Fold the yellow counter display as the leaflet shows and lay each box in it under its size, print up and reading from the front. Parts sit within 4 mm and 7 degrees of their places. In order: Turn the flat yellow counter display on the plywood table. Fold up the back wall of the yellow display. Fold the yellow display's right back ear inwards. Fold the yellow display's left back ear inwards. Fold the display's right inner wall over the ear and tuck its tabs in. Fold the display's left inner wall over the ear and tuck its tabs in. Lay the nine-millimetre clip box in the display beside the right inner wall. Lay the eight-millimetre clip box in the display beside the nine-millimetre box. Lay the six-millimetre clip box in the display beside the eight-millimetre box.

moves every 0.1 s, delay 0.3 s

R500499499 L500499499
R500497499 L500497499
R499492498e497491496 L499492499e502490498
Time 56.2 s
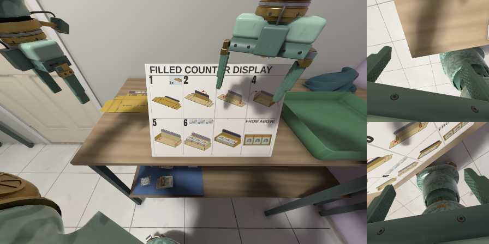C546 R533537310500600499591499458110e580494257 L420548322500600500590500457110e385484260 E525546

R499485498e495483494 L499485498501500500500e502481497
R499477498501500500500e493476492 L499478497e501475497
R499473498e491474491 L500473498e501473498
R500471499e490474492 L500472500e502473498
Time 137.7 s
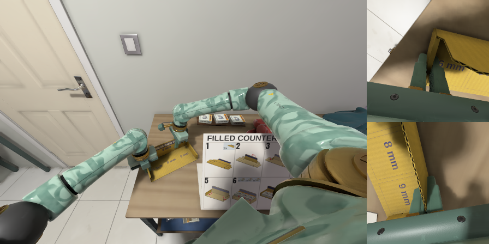C541 R488632351484598493454498589001e561550338 L457637321499600501589500546007e418575260 E467542

R500499501500500500540
R500499500500501500540 L500500500
R500499499500501500540
R500500499500500500540
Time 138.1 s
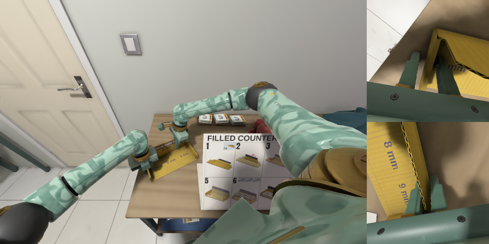C542 R488632351484598493454498589025e561550338 L457639321500600500589500546027e418576259 E467542

R500500500500500500517
hold
hold
R501489499 L500499500
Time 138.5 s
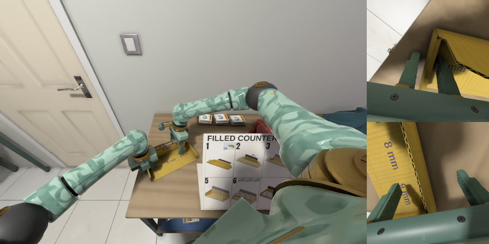C542 R487632351484598493454498589095e561550338 L457639321500600501589500546028e418576259 E467542

R502471499500499499500 L501498500
R503456499500499498500 L501496500
R504450499500500497500 L501493499
R507457502500503498500 L500494499
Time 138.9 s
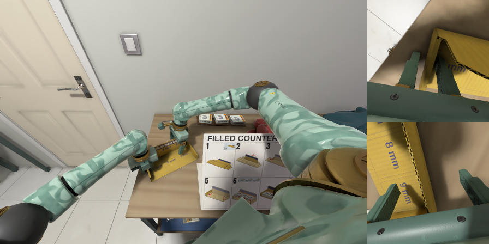C542 R488627351484598493454499589095e563548338 L457639321500600500589500546028e418576259 E467542

R511472506500507499500 L500497500
R521486514499515500500 L500499500
R533494524499525501500
R543498532500533502500
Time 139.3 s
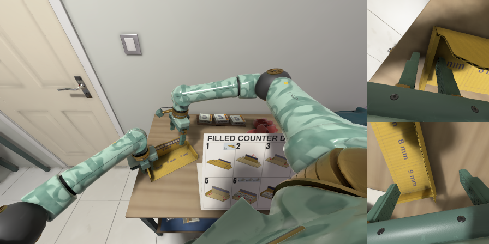C542 R491610352486599494458499591095e567539338 L457637321500600501589500546028e418575260 E467542

R549499536500537502500e537498486
R555499538501540503500e538497483
R558500538501540503500
R561501537502537503500
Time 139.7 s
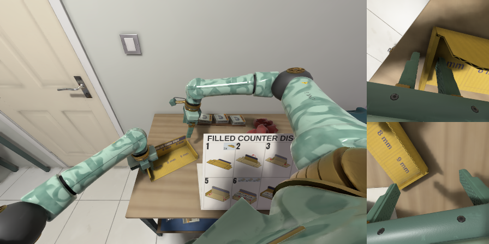C542 R507609364482598500499500600095e580538333 L457637321500600501589500546028e417575259 E467542

R563503535503535503500
R564503534505533503500
R563503532505531503500
R564504531505531503500
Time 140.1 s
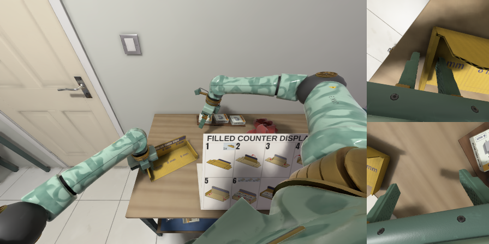C542 R532610379481597512552499586095e595540325 L457637321500600501589500546028e417575259 E467542

R564504531505531503500
R565504532505531502500
R564504531505531502500
R560504529505529502500
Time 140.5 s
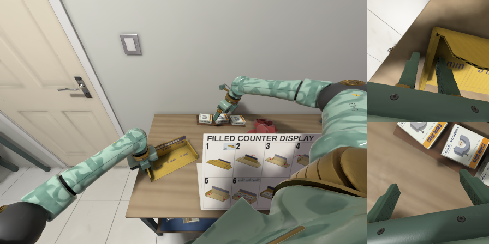C542 R558611393485595527584498554095e603541318 L457637321500600501589500546028e417575259 E467542

R551505524504525502500
R538510518503518502500
R523517511503511501500e493501508
R511525506502506500500
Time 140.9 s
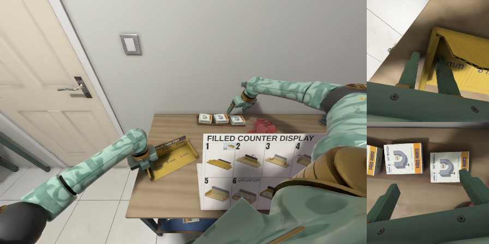C542 R583613405495593536599500516095e604543317 L457637321500600501589500546028e417575259 E467542

R502530502
R500528499
R499514499
hold
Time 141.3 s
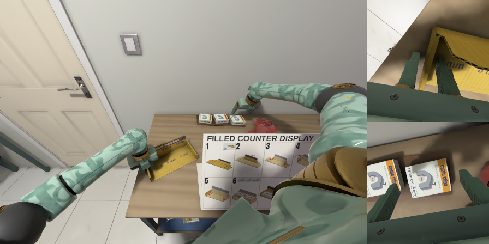C542 R590623408498592539600501504095e600544321 L457637321500600501589500546028e417575260 E467542

hold
hold
hold
R498509501
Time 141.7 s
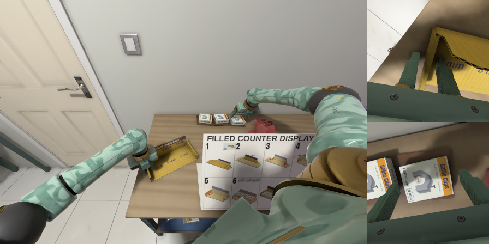C542 R590627408498592539600500504095e599545321 L457637321500600501589500546028e417575260 E467542

R496518501
R496522501
R498519500
R500511499
hold
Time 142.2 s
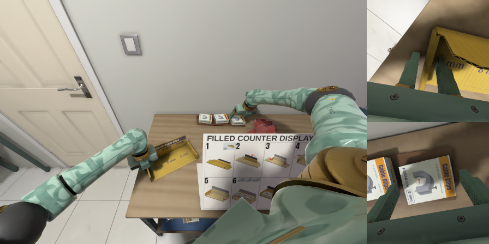C542 R589632408498592539600500504095e597548323 L457637321500600501589500546028e417575259 E467542

hold
hold
R500499500500500500488
hold
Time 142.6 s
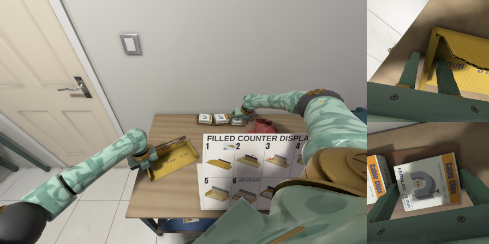C542 R588636408498592539600500504095e595549324 L457637321500600501589500546028e417575260 E467542

hold
hold
R501489500 L500494500
R501471500500498500500 L500485500
R500454499500497500500 L500476500
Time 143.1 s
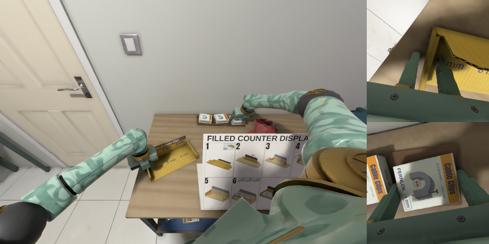C542 R588636408498592539600500504085e595549324 L457637321500600501589500546028e417575259 E467542

R500445499500497500500 L500472499
R497448498500496500500 L500477497501503500500
R492462496500494500500 L500488493503508500500
R482479491500491500500 L500497489504513499500
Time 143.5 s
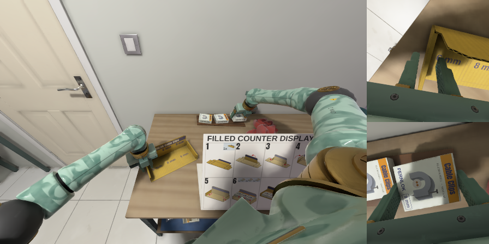C542 R588623408497592539600500507085e601544320 L457630321500600501589500546028e415571261 E467542

R470489485500488500500 L500500486505516499500
R456495478500483500500 L500500485506518499500
R445497473499478500500 L501500485507518499500
R438498469499475500500 L501499486507518499500
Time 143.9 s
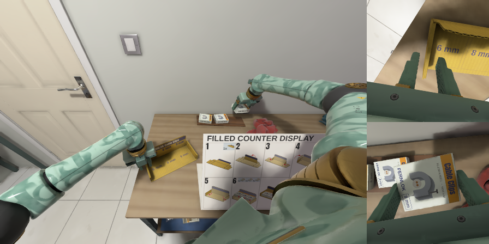C542 R583609406493592538598500517085e605542316 L457626318501600505594497533028e410571257 E467542

R435499467500475501500 L501500485507518499500
R435499466500475501500 L500500485506517499500
R435498466499474501500e490496512 L501500485506517499500
R434498465499472500500e486494514 L501499485506518499500
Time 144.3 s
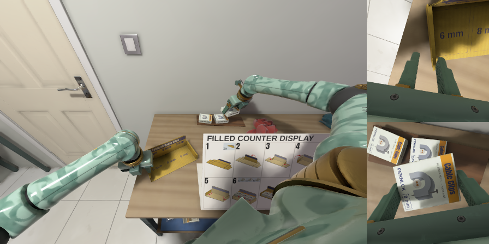C542 R560608394482592534588500547085e606542315 L457626312505599514600494507028e403575251 E467542

R437498464500471500500 L501500485506518498500
R441500458500468501500 L501499485507517498500
R448500454499464501500 L501499485507517499500
R456500450499460501500 L502499485507517499500
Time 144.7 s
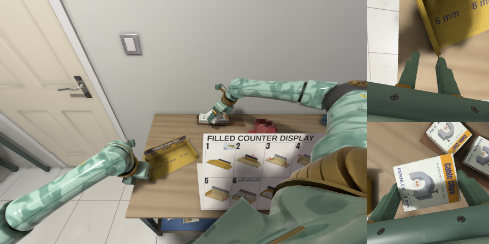C542 R534607380471592525565500576085e601540320 L458626305511597521598493481028e398578243 E467542

R464500450499459501500 L502500485506518499500
R471502451499460500500 L501500485506518499500
R474502451499460500500e482498512 L501499484507518499500
R478503456499464500500 L502499484507517499500
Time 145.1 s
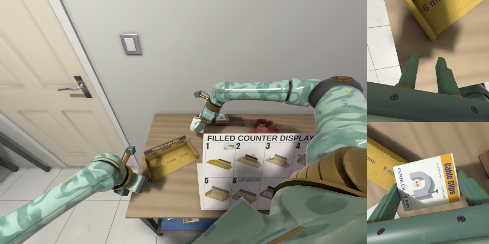C542 R515607364462592510524500597085e597540324 L458625300518595526591494460028e394580237 E467542

R483504467500473501500 L502499484506517499500
R489513478500482501500 L502500485506517499500
R495524489499491500500 L501500488505514499500
R498533495499496500500 L501500491504510499500
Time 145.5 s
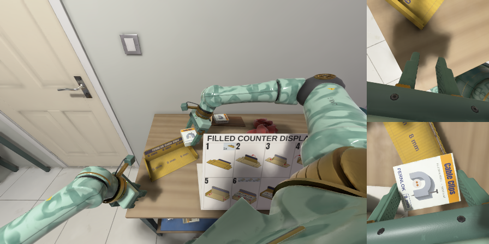C542 R504608345463592488470500595085e591540328 L459626294526592529578498437028e391582229 E467542

R500537498
R501529500 L500499498
R501514500
hold
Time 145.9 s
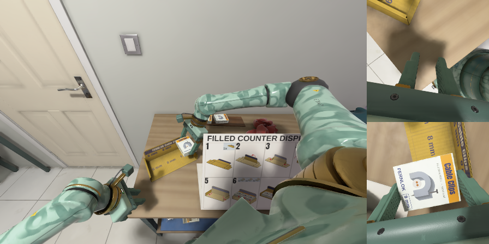C542 R501617338466592481453501588085e586544331 L459626289534589530564502423028e388583223 E467542

hold
hold
R500514500
R500527500
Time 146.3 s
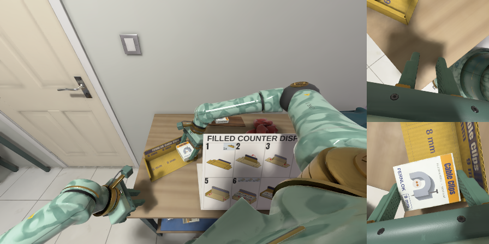C542 R501625338465592481453501588085e584547331 L459625288534589530563502422028e388583222 E467542

R500528500e492509503
R500519500
R500509500
hold
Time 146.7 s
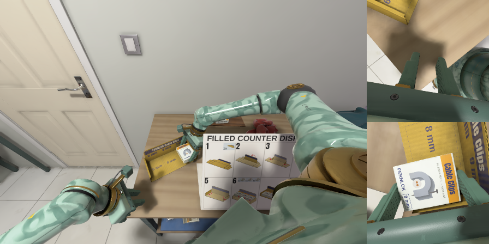C542 R501632338465592481453501588085e582550332 L459625288534589530563502422028e388583222 E467542

hold
hold
R500500500500500500507
hold
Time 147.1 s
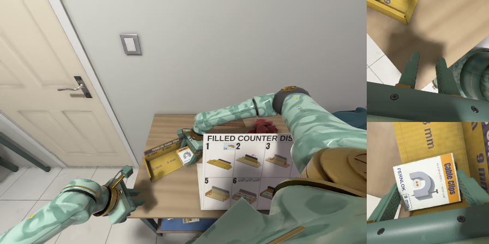C542 R501636339465592481453501588085e581551332 L459625288534589530563502422028e388583222 E467542

R500499499
R500499499
R500488500
R500469500501502500500
R500451500501503500500
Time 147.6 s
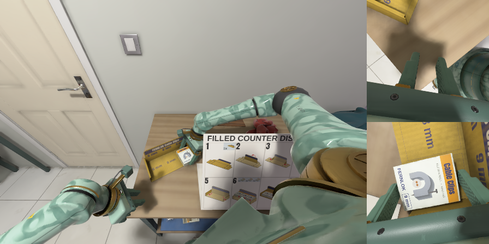C542 R501636339465592481453501589092e581551332 L459625288534589530563502422028e388583222 E467542

R500441500500504500500
R502447504499506500500
R505464509499510499500 L500500500
R510479519500517499500
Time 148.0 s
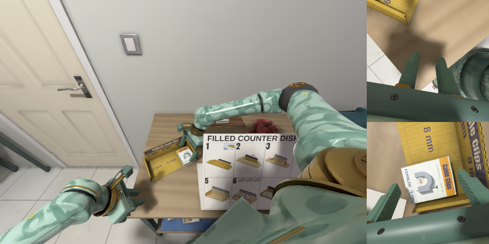C542 R501625339465592483456500590092e585547331 L459625288534589530563502422028e388583222 E467542

R517490531500525499500
R523496543500533498500e514496491
R527498550500539498500e511495493 Le502503499
R532498554500542498500e510496493
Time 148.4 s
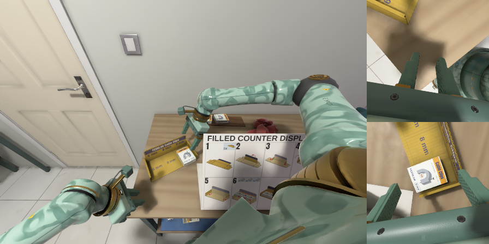C542 R503609343463592488469500595092e590541328 L459625288534589530563502422028e388583222 E467542

R537498555500543498500e507498495
R542499555500542497500
R548500555500542498500
R552501554500541498500
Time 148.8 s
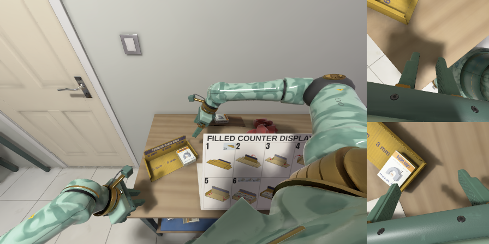C542 R516607365465593509529502596092e596539324 L459625288534589529563502422028e388584222 E467542

R556501553499540498500
R556502551499538498500
R556502549499538498500e488498508
R550504544500534498500e482498513
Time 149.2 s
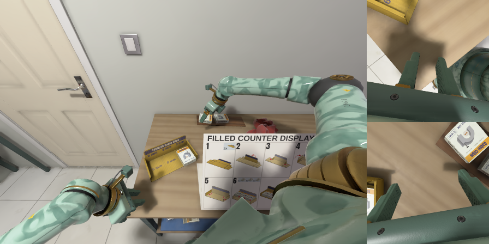C542 R536608388478594525578501563092e597539324 L459625288534589530563502422028e388584222 E467542

R538505533500525499500
R524514521500516499500
R512525510500508499500
R504534504
